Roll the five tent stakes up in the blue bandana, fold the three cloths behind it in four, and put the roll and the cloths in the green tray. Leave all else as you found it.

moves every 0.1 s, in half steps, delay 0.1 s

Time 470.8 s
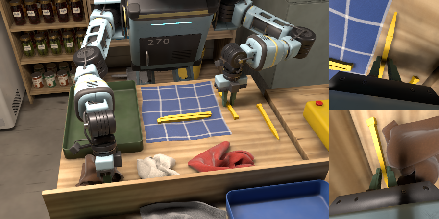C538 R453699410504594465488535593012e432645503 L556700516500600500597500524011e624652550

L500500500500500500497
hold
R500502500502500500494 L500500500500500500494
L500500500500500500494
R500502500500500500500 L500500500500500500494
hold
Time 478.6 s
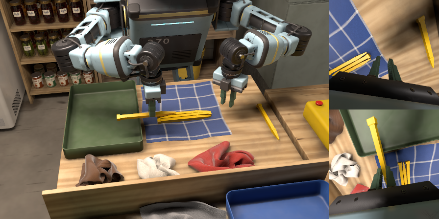C538 R487679477500600500486500599012e417637505 L555685497500600500586500448025e617643541

R558516536 L560504490500466500500
R560516537 L562504490500466500500
R560516537 L562504490500466500500
R558516536e545502494 L560504490500466498500e524494528
R558514536 L560504488500464498503e523492525
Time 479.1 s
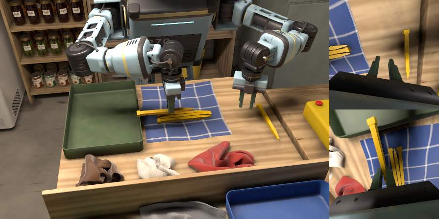C538 R501683486500600500486500599012e426639503 L570686495500600500597500475025e623644548

R558514536 L560504488500464500500
R558516536 L560506490500466500500
R554516534 L556504492500466500500
R548516531 L547506492500468500500
R533516521 L533510494500480498500
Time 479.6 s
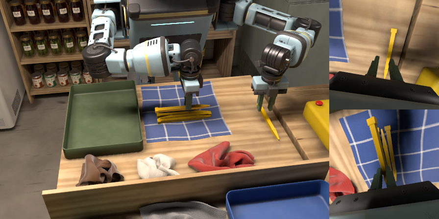C538 R518687497499600500486500599012e442641503 L586688492500600500599500511028e630643555

R521516511 L519514497
R510516503 L506518499
R504516501 L502518500
R502510500 L500512500
hold
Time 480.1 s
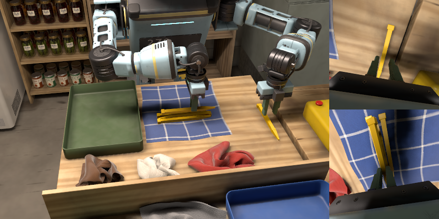C538 R521691498500600500486500599012e445644503 L589692492501600501599499514028e630645556

R500500500498500500500
hold
hold
R500504500 L498510500
R500510500 L498520500
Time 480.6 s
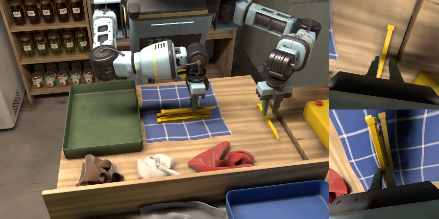C538 R521692498500600499486501599012e445644503 L589692492501600500599499514028e630645556

R500514500 L498526500
R500514498 L500524500
R500514498 L500524500
R500512500 L500522500
L498516502
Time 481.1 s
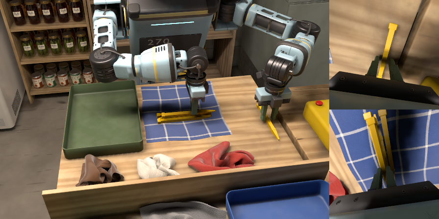C538 R521695498500600499486500599012e445646503 L589699492501600501599499514028e630648556

R500502500
L500500500
hold
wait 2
R500500500500500500510 L500500500500500502472
hold
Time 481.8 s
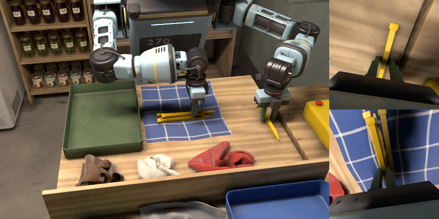C538 R521696498500600499486501599012e445646504 L589700492501600501599499514028e630648556

L500500500500500500500
hold
hold
hold
hold
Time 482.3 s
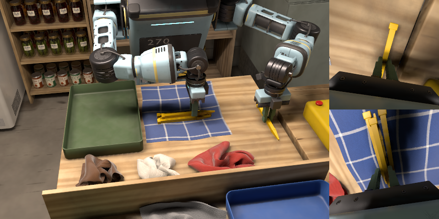C538 R521696498500600499486501599022e445646504 L589700492500600500599500514011e630648557

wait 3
R500482500 L500482500
R500466500e500476498 L498466500e501480496
R496460499 L492462501
R488466496 L488466502500502500500
R474472486 L477474503500514500500
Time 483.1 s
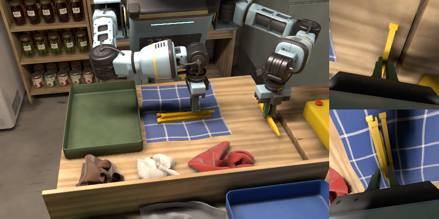C538 R521690498500600499486501599022e445642503 L588694492500600500599500514011e630645556

R459478478 L469480504500524500500
R449482473 L463486507500530500500
R443486472 L456490508500532500500
R443486472 L456492508500530500500
R444486470 L456490508500530500500
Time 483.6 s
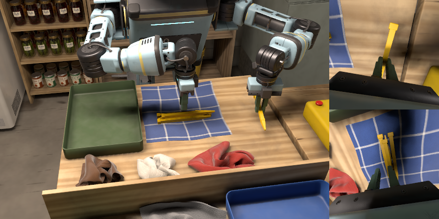C538 R510684492500600499486501599022e434640503 L579689493500600500600500492011e627644553

R444486470e449488505 L456490508500530500500
R441486472502500500500 L456490510500530500500
R443486472 L456490510500530500500
R443486472 L456492508500530502500
R445486472 L454492508502532502500e481492479
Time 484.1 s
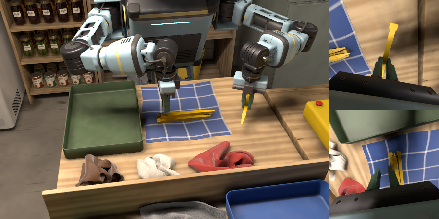C538 R493680484500600500486500599022e419638505 L566686496501600500592499462011e622644546

R451488473500500500503 L454492508502532500500
R459490476 L451496505500530500500
R469494479 L445500504500532500500
R476496483 L443502504500532500500
R478496483500500502503 L441502504500532500500
